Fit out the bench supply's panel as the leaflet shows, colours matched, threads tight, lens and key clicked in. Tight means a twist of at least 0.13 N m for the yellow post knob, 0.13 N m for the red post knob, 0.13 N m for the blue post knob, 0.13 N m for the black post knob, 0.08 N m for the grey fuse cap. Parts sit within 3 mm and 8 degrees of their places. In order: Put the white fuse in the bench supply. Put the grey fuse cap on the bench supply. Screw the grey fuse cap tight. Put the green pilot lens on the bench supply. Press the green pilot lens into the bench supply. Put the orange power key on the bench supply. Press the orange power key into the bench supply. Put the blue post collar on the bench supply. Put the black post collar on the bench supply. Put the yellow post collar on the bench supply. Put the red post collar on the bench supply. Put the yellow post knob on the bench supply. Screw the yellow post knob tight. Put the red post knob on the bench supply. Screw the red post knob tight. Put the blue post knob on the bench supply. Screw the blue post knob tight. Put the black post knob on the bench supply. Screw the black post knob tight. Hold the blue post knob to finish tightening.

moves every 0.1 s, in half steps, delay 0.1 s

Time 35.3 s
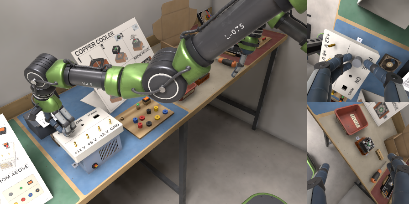C539 R572633479455581538479449583126t500425646i512574647m488574647e656604418 L418642392520597490413523543025t500522645i512479647m488479647e506578368

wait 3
L502498499
Lt500495500i500505500m500505500
L502500499498502501500
L504500499498506501500t500495500i500505500m500505500
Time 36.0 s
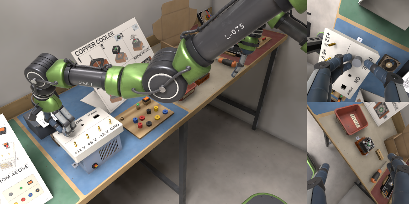C539 R572633479455581538479449583126t500425646i512574647m488574647e656604418 L418642392521597491412523542022t500520645i512481647m488481647e506578368

L504500500498510501500t500495500i500505500m500506500
L504498500500518500500t500495500i500505500m500505500
L504498500500530500500t500501500i500505500m500501500
L505498502500556500500t500497499i500502499m500503499
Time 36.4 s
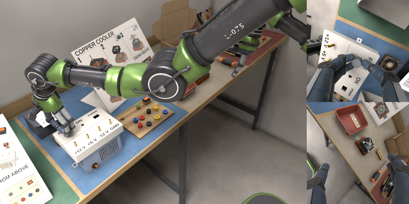C539 R572633479455581538479449583126t500425646i512574647m488574647e656604418 L418642392520597489414523545014t500516646i512485647m488485647e506578368

L507498501500592500500t500492496i500505497m500506497
L508498503500622500500t500487495i500508496m500510496
L508498503502642499500t500486494i500509496
L509496501502648499500t500487495
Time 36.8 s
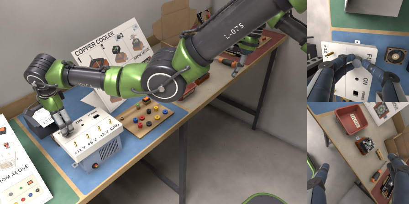C539 R572633479455581538479449583126t500425646i512574647m488574647e656604418 L418642393514597481439523575012t500516645i512486646m488487646e505577368

L511496500502652499500
L510496498502652499500t500489496
L510496498501652497500
L509496496499652498500
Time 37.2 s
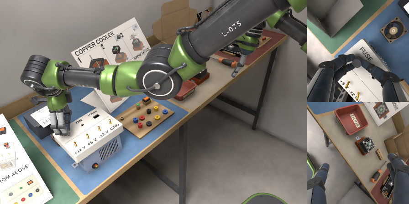C539 R572633479455581538479449583126t500425646i512574647m488574647e656604418 L419642393496597477512523596011t500515644i512486646m488487646e503575368

L509496494499652498500
L508496493499652498500
L506496493499650498500
L505496491499650498500
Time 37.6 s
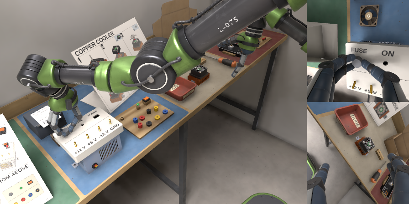C539 R572633479455581538479449583126t500425646i512574647m488574647e656604418 L419642392479597489584523549011t500515644i512487646m488487646e499570369

L503496492499652498500
L503496490497652499500
L501496491497652499500
L499496492496652500500
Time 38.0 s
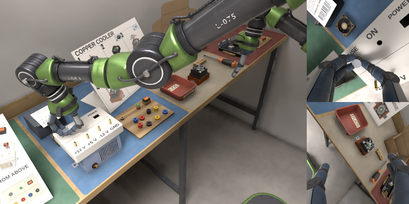C539 R572633479455581538479449583126t500425646i512574647m488574647e656604418 L419642392477597505596523482011t500515644i512487646m488487646e498569370

L500496494498652501500
L498496494498652501500
L496496495498652501500
L497496497496652501500
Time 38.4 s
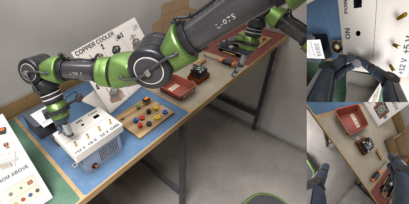C539 R572633479455581538479449583126t500425646i512574647m488574647e656604418 L419642391488597520553523418011t500515644i512487646m488487646e499570371

L497496497497652503500
L496496500499652503500
L496496501499652503500
L497496503499652503500
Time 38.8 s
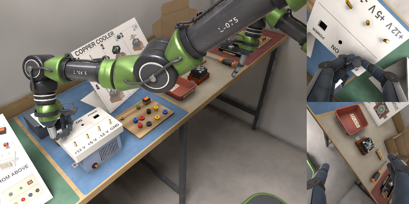C539 R572633479455581538479449583126t500425646i512574647m488574647e656604418 L418642391509597521467523409011t500515644i512487646m488487646e503574371

L499496503499652503500
L500496504501652502500
L500496504501652502500
L501496504501628502500
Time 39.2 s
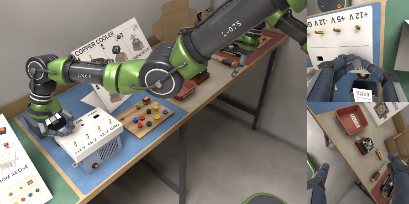C539 R572633479455581538479449583126t500425646i512574647m488574647e656604418 L418642392521597510415523453011t500515645i512487646m488487646e505576370

L501496502501584504500
hold
hold
hold
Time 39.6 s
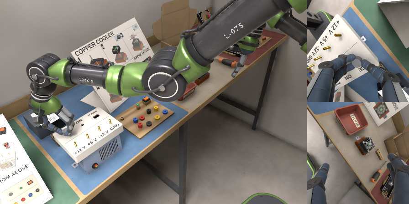C539 R572633479455581538479449583126t500425646i512574647m488574647e656604418 L418642392522597498403522506011t500515644i512486646m488487646e506578369

hold
hold
L504496499500494500500t500495498i500505498m500505498
L504496499500482500500t500501500i500501500m500501500
L505496496502446499500t500502500i500499500m500499500
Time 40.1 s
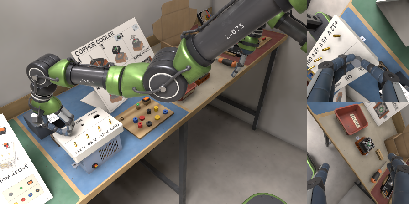C539 R572633479455581538479449583126t500425646i512574647m488574647e656604418 L418642392522598498403522506012t500515644i512486646m488486647e506578369

L504496494502408499500t500503500i500497500m500497500
L504496494500376500500t500503500i500496500m500496500
L506496493500362500500t500504500i500495500m500494499
L507496495498358501500t500505500i500496500
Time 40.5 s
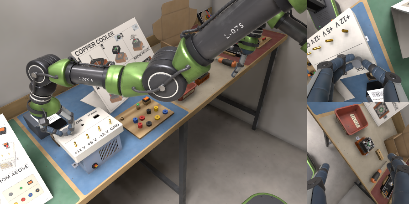C539 R572633479455581538479449583126t500425646i512574647m488574647e656604418 L418642391522597508408523469018t500518645i512484646m488483647e506577369

L507496495498356501500t500503501i500497500m500497500
L507498495498354501500
L509498494498354501500
L509498496498354501500
